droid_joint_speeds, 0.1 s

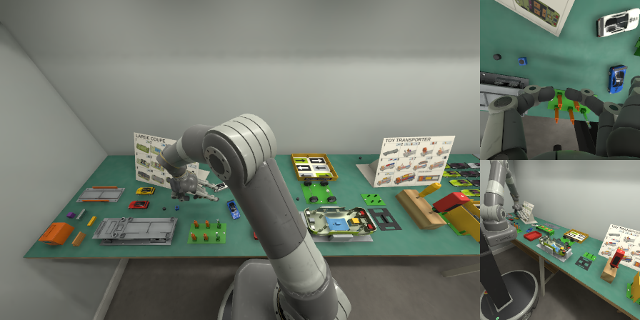R joints -46 33 7 98 -23 60 117, 419 429 123, 1 -4 -100, 22 -97 4, 16, tips 0 -21 158, 30 125 157, 0 18 160, -30 121 161. Torso joints 740. Base. Camera 21 163 812, 70 5 -71, 8 -100 0

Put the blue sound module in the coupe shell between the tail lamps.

[-0.27, 0.55, 0.00, -0.80, -0.12, 0.32, -0.03, 0.89, 0.000, 0.000, 0.000, 0.000, 0.000, 0.000, 0.000, 0.000, 0.000, 0.000, 0.000, 0.000, 0.000, 0.000, 0.000, 0.00]
